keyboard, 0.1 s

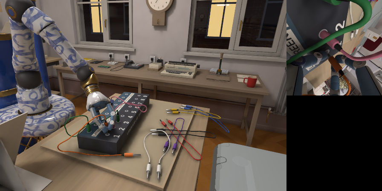R -134 377 626, 42 68 -60, 39 -73 -56, 13, tips 0 -25 146, 7 6 145, -6 6 146. Base. Camera 478, 0 36 93, 100 -1 0

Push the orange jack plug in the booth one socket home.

> z2 index -3 -3 -1 middle 1 -2 -2
